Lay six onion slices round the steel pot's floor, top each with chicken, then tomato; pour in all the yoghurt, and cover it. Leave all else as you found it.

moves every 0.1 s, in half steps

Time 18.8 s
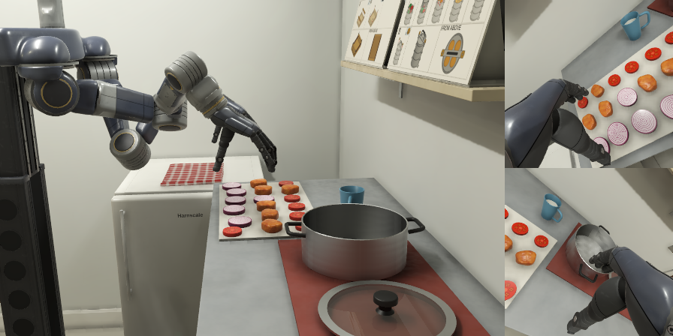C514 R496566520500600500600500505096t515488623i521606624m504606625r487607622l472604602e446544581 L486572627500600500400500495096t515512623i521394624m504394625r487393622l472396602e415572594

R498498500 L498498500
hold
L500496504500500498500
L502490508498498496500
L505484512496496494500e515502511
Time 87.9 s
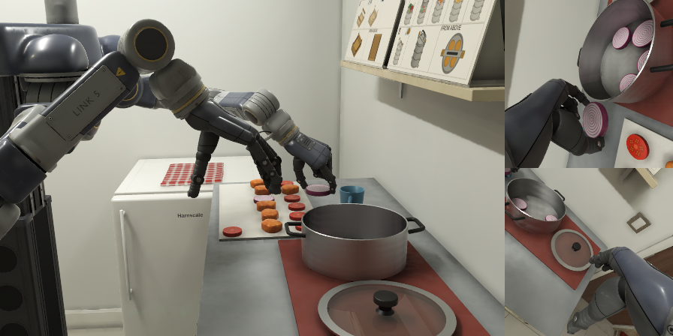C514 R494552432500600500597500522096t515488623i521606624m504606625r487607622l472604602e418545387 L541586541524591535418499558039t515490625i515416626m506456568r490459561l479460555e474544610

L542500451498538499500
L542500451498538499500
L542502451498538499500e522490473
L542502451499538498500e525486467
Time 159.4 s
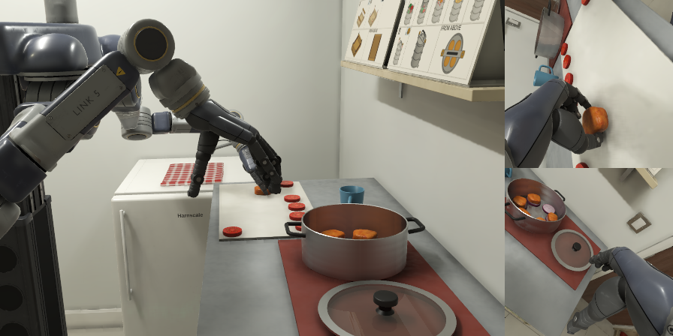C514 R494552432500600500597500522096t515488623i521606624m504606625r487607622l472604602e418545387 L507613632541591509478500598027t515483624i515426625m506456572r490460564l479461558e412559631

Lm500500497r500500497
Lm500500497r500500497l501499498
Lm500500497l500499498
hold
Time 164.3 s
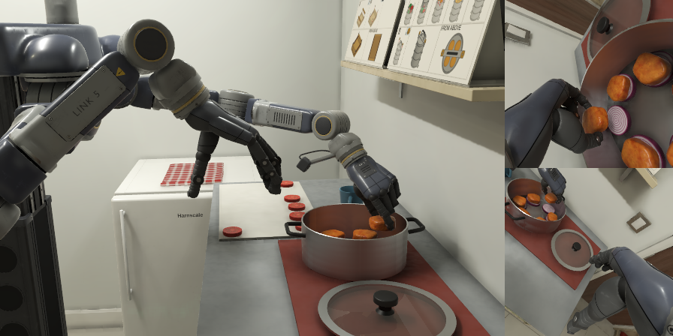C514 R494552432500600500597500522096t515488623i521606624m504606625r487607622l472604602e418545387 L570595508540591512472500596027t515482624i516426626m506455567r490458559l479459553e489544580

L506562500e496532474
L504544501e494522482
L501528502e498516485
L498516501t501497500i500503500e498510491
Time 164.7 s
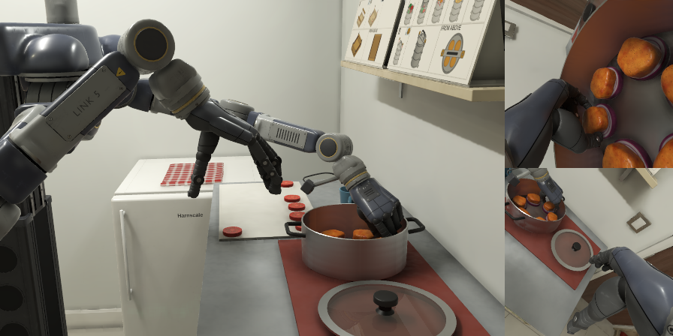C514 R494552432500600500597500522096t515488623i521606624m504606625r487607622l472604602e418545387 L572608508540591512472500596027t515482624i516426626m506455567r490458559l479459553e488549576

Lt499500500i500501500e499504496
Lt500502500i500499500
Lt500503500i500497500
Lt500504500i500496500
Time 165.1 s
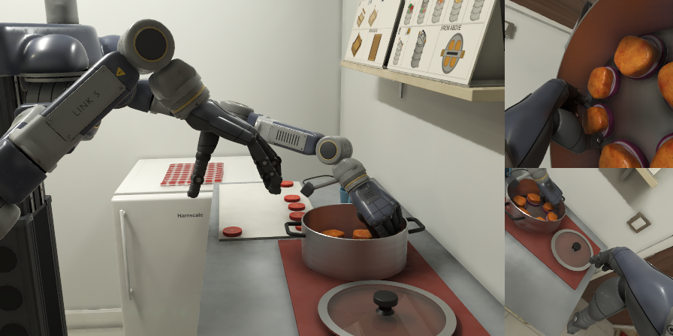C514 R494552432500600500597500522096t515488623i521606624m504606625r487607622l472604602e418545387 L572609508540591512472500596029t515484625i515425626m506455567r490458559l479459553e488550576

hold
Lt500501500i500497500m500501503r500500502l500501502
Lt500499500m500501505r500500503l500501504
Lm500500505r500500504
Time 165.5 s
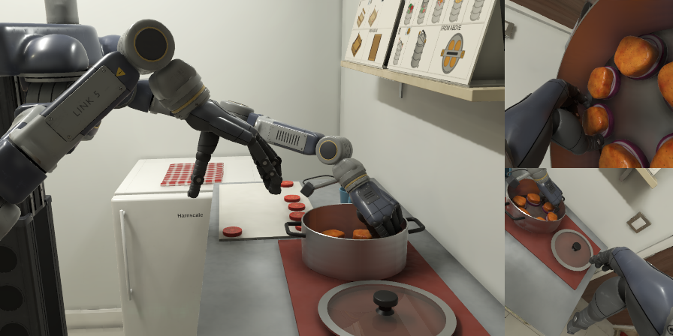C514 R494552432500600500597500522096t515488623i521606624m504606625r487607622l472604602e418545387 L572609508540591512472500596033t515487625i515421626m506456568r490459560l478460554e488550576

Lm500500504r500500503l500501504
hold
Lm500500502r500500502
Li500501500r500500502l501500501
L497484503
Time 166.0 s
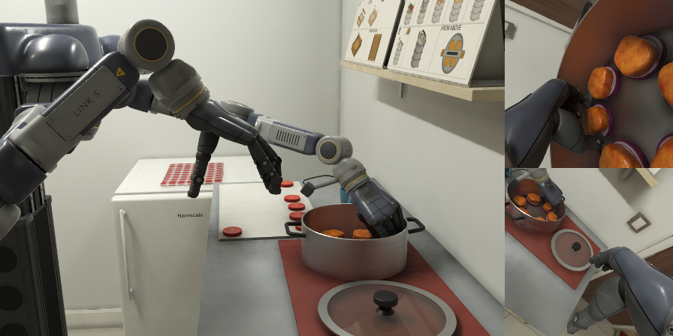C514 R494552432500600500597500522096t515488623i521606624m504606625r487607622l472604602e418545387 L572609508540591512472500596033t515486625i515420626m506456574r490459564l478461559e488550576

L495460503r500501501
L489432503r500501501
L479410503e507456529
L470404513499500502500t500505500i500495500e502450542
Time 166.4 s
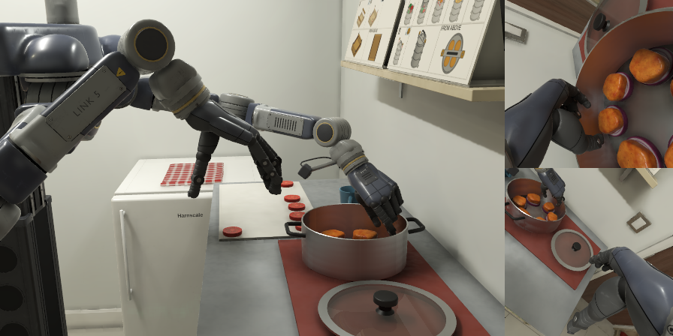C514 R494552432500600500597500522096t515488623i521606624m504606625r487607622l472604602e418545387 L570596508541591512472500596032t515486625i515421626m506456574r490460566l479461559e488543581

L459414529498500508500e495456550
L450440551496500515500
L444472572493500521500
L441496586492498525500
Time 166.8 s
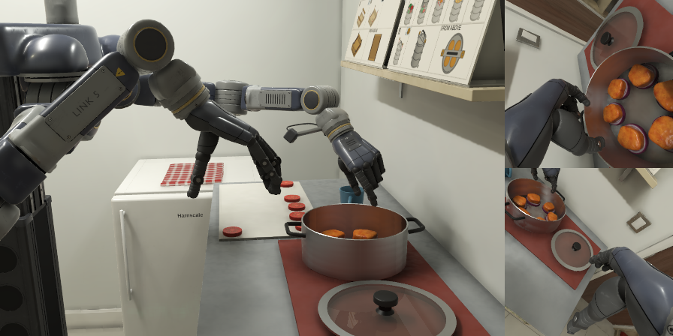C514 R494552432500600500597500522096t515488623i521606624m504606625r487607622l472604602e418545387 L560583518532594509472500596039t515490625i515416626m506456574r490460566l479461559e485538595

L438506589491498527500e462514569
L438506589493498527500e459512564
L438508589493500527500e456516559
L441514586491500529500e456520551
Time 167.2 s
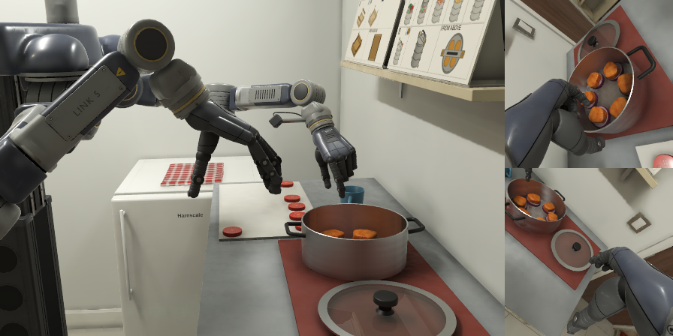C514 R494552432500600500597500522096t515488623i521606624m504606625r487607622l472604602e418546387 L546584537514599504471500596039t515490625i515416626m506456574r490460566l479461559e475541610

L445526585490498530500
L452546581492498529500
L463564571492498529500
L473568555493500525500
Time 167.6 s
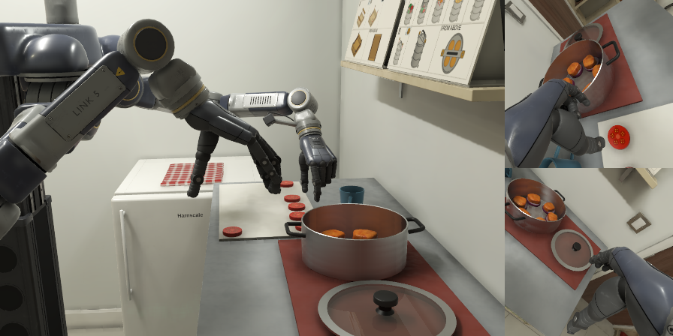C514 R494552432500600500597500522096t515488623i521606624m504606625r487607622l472604602e418545387 L535594553492600497469500595039t515490625i515416626m506456574r490460566l479461559e466548616

L482556537495500517500e493522496
L491536520497500510500e499510496
L496516507
hold
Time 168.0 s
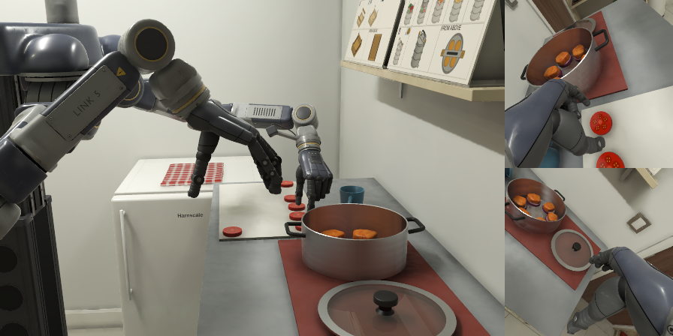C514 R494552432500600500597500522096t515488623i521606624m504606625r487607622l472604602e418545387 L533602558483598494469500595039t515490625i515416626m506456574r490460566l479461559e465552616

L498498499
hold
L499508498
L500524492
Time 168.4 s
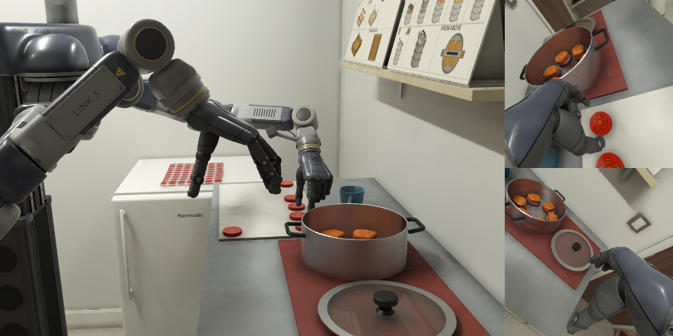C514 R494552432500600500597500522096t515488623i521606624m504606625r487607622l472604602e418545387 L533604558484599495469500595039t515490625i515416626m506456574r490460566l479461559e465552616

L501538490t500494500i500503500
L500544494
L499538498
L498528499t500496500i500504500
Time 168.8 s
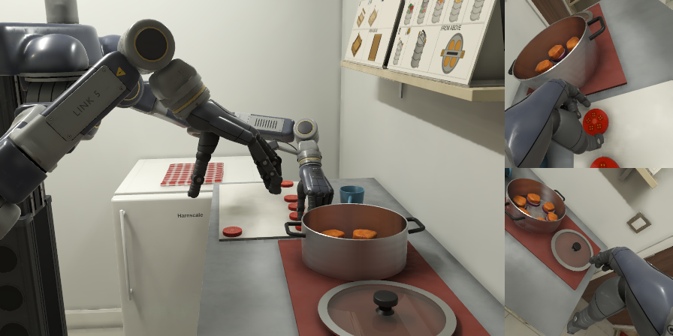C514 R494552432500600500597500522096t515488623i521606624m504606625r487607622l472604602e418545387 L533612556483598495469500595033t515485625i515419626m506456574r490460566l479461559e465556613

L498516501t500497500i500505500
Lt500501500i500505500
Lt500500499i500502500
Lt500496499i500505499m500500499r500500499l500500499
Lm500500497r500500497l500500498
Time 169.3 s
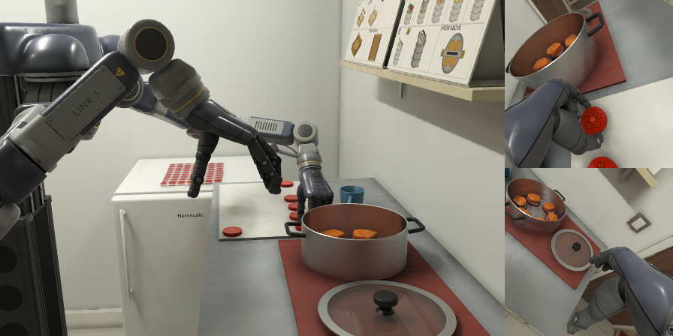C514 R494552432500600500597500522096t515488623i521606624m504606625r487607622l472604602e418545387 L533614556484599495470500595030t515484624i515423626m506456574r490460565l479461559e465557612

Lt500495500i500505499l500500497
Lm500500497r500500497
Lm500500497r500499498l500499498
Lr500499498
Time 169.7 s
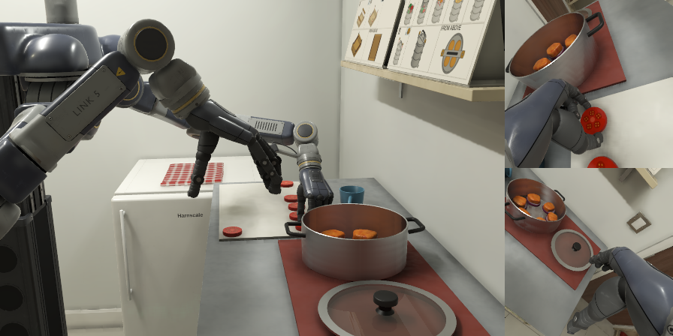C514 R494552432500600500597500522096t515488623i521606624m504606625r487607622l472604602e418545387 L533614556484599495469500595029t515484624i515424625m506456570r490459562l478460556e465557612

hold
hold
L498492501e506490502
L498482501
L500464500
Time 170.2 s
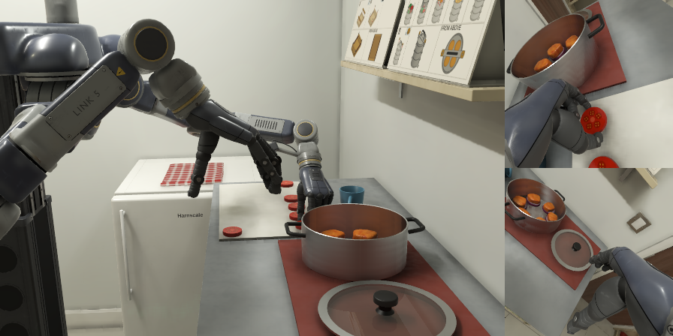C514 R494552432500600500597500522096t515488623i521606624m504606625r487607622l472604602e418545387 L533612556484599495470500595028t515483624i515424625m506456569r490459561l478460556e465556613

L501446498
L503426490
L505414481e522458502
L510416463500502500500e531454492
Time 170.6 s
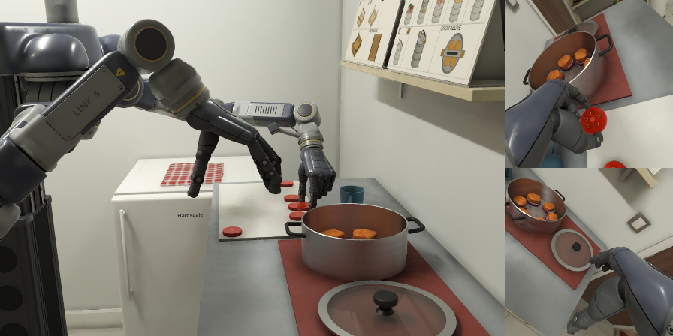C514 R494552432500600500597500522096t515488623i521606624m504606625r487607622l472604602e418545387 L534600555484599495469500595028t515483624i515424625m506456569r490459561l478460556e468549615

L512426447e541456478
L513448427499502502500
L515472411500504500500
L512492404
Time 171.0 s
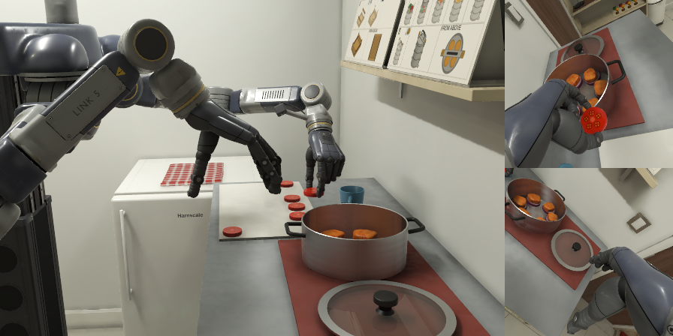C514 R494552432500600500597500522096t515488623i521606624m504606625r487607622l472604602e418545387 L537586542483598495471500596028t515483624i515424625m506456569r490459561l478460556e476543607

L511500404500502500500e540492440
L510504405e537490437
L509502409e533492436
L506502427e525498444
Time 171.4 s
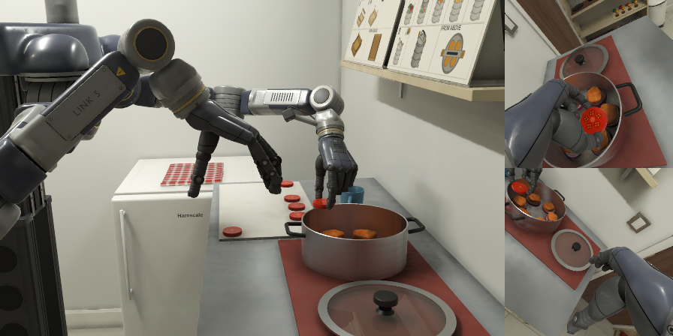C514 R494552432500600500597500522096t515488623i521606624m504606625r487607622l472604602e418545387 L540587520483598496473499596028t515483624i515424625m506456569r490459561l478460556e485541594

L504502452499502498500e517500459
L502500478
L499498496
hold
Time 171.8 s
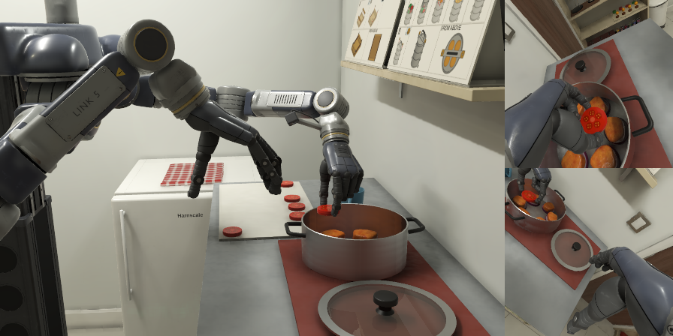C514 R494552432500600500597500522096t515488623i521606624m504606625r487607622l472604602e418545387 L542587511483599496474500596028t515483624i515424625m506456569r490459561l478460556e487541589

hold
L489526501
L483554502
L481566503
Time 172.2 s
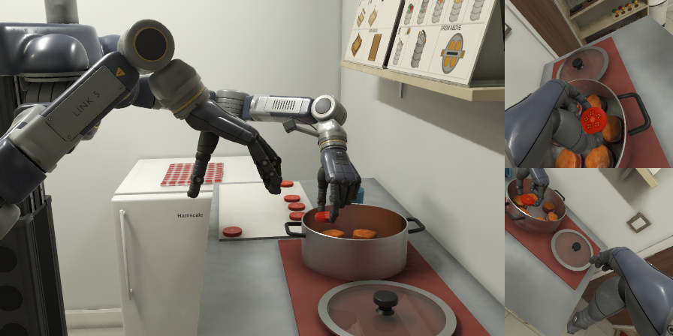C514 R494552432500600500597500522096t515488623i521606624m504606625r487607622l472604602e418545387 L540593511483599495474500596028t515483624i515424625m506456569r490459561l478460556e486544589

L483564504e491530502
L487552503
L493532504t500497500i501503500
L495514503t500499500i500501500
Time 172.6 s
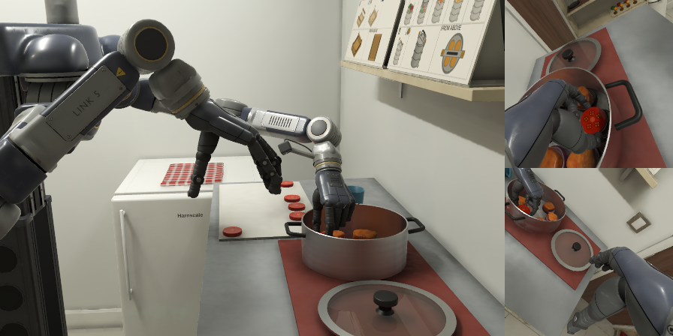C514 R494552432500600500597500522096t515488623i521606624m504606625r487607622l472604602e418545387 L538604511483598495474500596028t515483624i515424625m506456569r490459561l478460556e484550590

L498504501t500501500i500499500
Lt500502500i500498500
Lt500504500i500497500
Lt500504500i500496500
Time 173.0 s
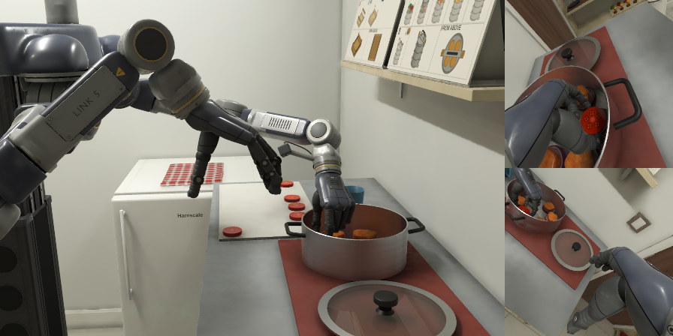C514 R494552432500600500597500522096t515488623i521606624m504606625r487607622l472604602e418545387 L538605511484599495474500596031t515485624i515422625m506456569r490459561l478460556e484550590

Lm500500501r500500501l500500501
Lm500500503r500500502l500500502
Li500499500m500500504
Li500499500m500500504r500500502l500500502
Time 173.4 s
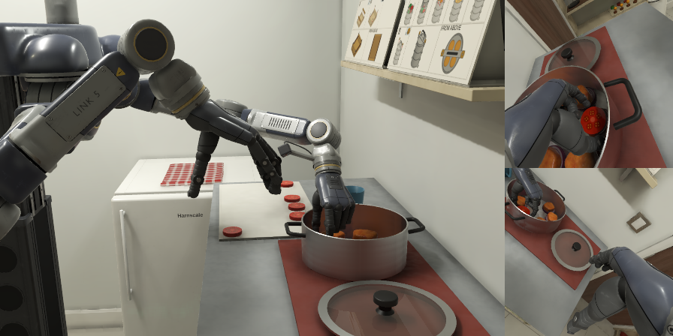C514 R494552432500600500597500522096t515488623i521606624m504606625r487607622l472604602e418545387 L538605511484599495474500596036t515488624i515419625m506456571r490459562l478460557e484550590

Lr500500502
Lr500500502
hold
L497494503r500501501l501501501
L499472502r500501501
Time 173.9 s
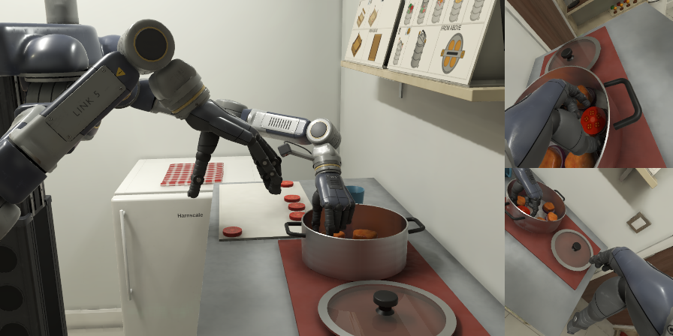C514 R494552432500600500597500522096t515488623i521606624m504606625r487607622l472604602e418545387 L538604511483599495474500596036t515488624i515418625m506456574r490459565l478460559e484550590

L504446501
L514420502
L521410507t500502500i500497500e518448492
L517426539499498502500e507456514
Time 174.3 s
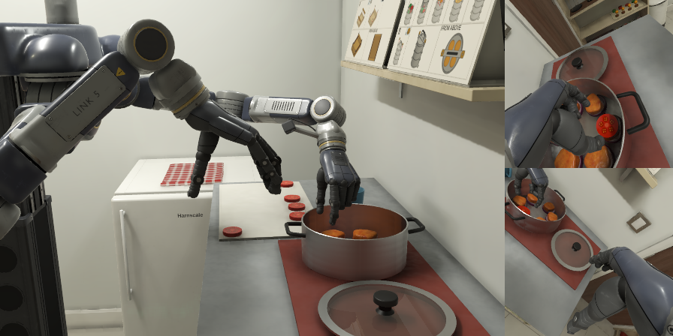C514 R494552432500600500597500522096t515488623i521606624m504606625r487607622l472604602e418545387 L541589512484599495474500596037t515489624i515418625m506456574r490460566l479461559e486542590

L508454574i500498500e490478539
L498482597500498500500e475498556
L491500605e468506560
L487508606e465510557
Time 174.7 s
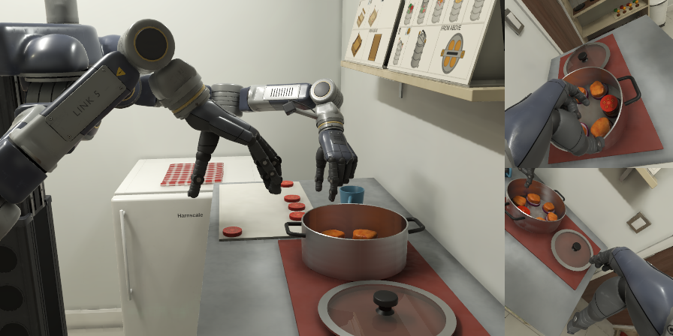C514 R494552432500600500597500522096t515488623i521606624m504606625r487607622l472604602e418545387 L541584530484599495472500596039t515490624i515416625m506456574r490460566l479461559e481540601

L487512606500498500500e464514553
L484518603e462512550
L480526600
L475536595500498500500
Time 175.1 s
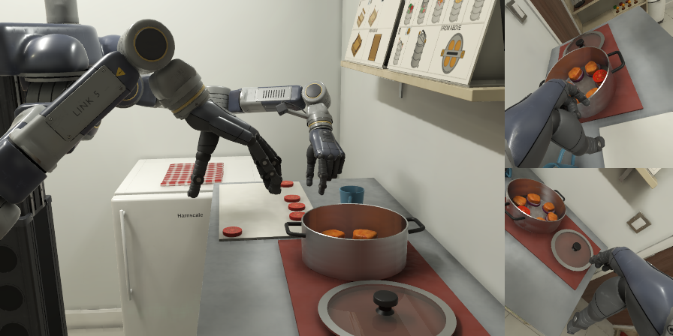C514 R494552432500600500597500522096t515488623i521606624m504606625r487607622l472604602e418545387 L538588553484599495471500596039t515490624i515416625m506456574r490460566l479461559e472543613

L472544592
L469548589502498501500e457522532
L470548583e460518527
L475540564e468516519
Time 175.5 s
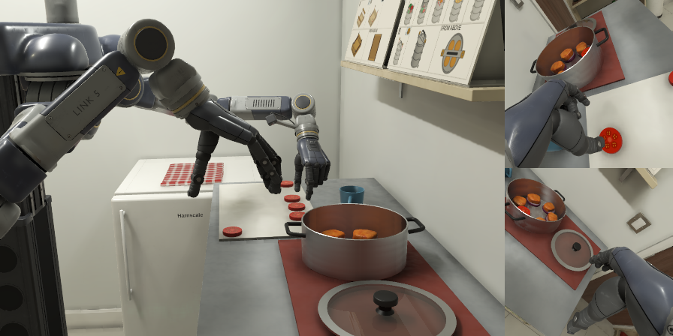C514 R494552432500600500597500522096t515488623i521606624m504606625r487607622l472604602e418545387 L532598572484599495470500595039t515490624i515416625m506456574r490460566l479461559e462549620

L482528545500498500500
L490514522
L496504507
hold
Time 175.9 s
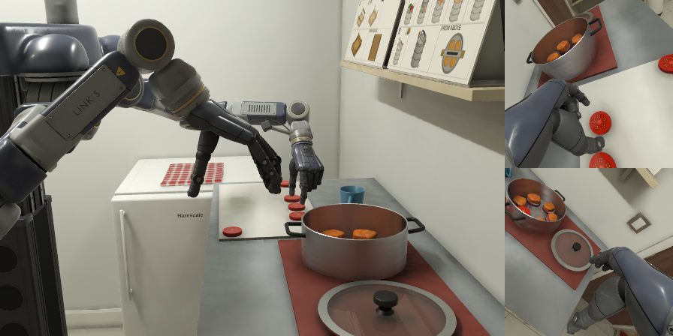C514 R494552432500600500597500522096t515488623i521606624m504606625r487607622l472604602e418545387 L530602578484599495469500595039t515490624i515416625m506456574r490460566l479461559e458551622

L498498499
L499500498
L500516494
L503534488
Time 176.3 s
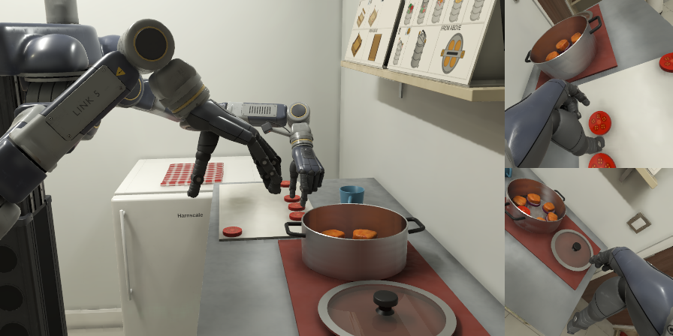C514 R494552432500600500597500522096t515488623i521606624m504606625r487607622l472604602e418545387 L530605577484599495469500595039t515490624i515416625m506456574r490460566l479461559e458552621

L503542488500502500500
L500540494t500496500i500504500
L499532498500500500500t500495500i500505500
L498522499i500505500
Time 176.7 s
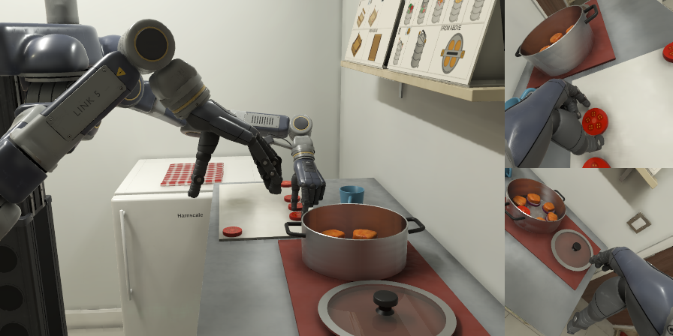C514 R494552432500600500597500522096t515488623i521606624m504606625r487607622l472604602e418545387 L531613576483598495469500595034t515487624i515420625m506456574r490460566l479461559e459556618

L498512499t500496500i500505500
Lt500497500i500505500
Lt500497500i500505500
Lt500499500i500502500
L498498501t501496499i501504499m500500498r500500498l500500499
Lm500500497r500500497l500500498
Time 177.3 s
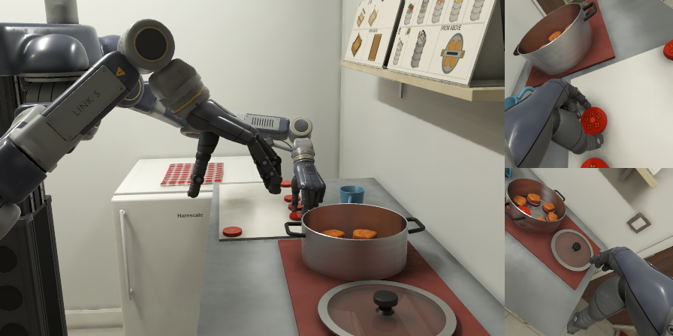C514 R494552432500600500597500522096t515488623i521606624m504606625r487607622l472604602e418545387 L531614576483598495469500595030t515485624i515424625m506456573r490460565l479461559e459557618

Lt500495499i500504499m500500497l500500497
Lt500495500i500504500m500500497r500500498
Lr500499498l500499498
Lm500500498
hold
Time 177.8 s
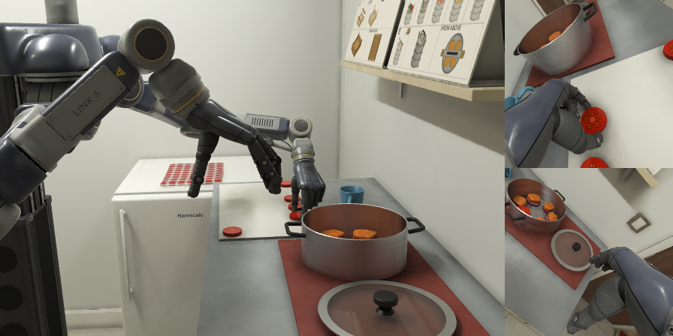C514 R494552432500600500597500522096t515488623i521606624m504606625r487607622l472604602e418545387 L531614576483598495469500595028t515483624i515424625m506456569r490459561l478460555e459557618

hold
L498492499e503490503
L498480499
L499460498
